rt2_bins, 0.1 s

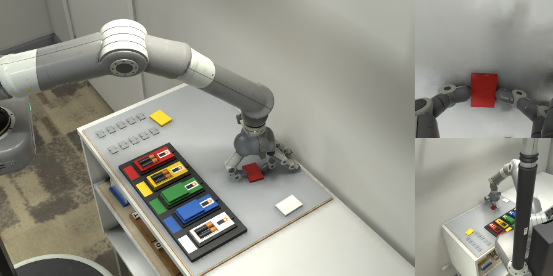R 730 -99 13, 2 0 -100, 100 5 2, 40, tips 0 -33 158, 30 124 158, 0 30 160, -30 120 161. Base. Camera 299 -1163 1248, 19 70 -69, 96 -29 -2

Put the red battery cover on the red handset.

0 128 128 132 128 128 128 194 128 128 128 128 127 129 128 128 128 128 127 128 128 128 128
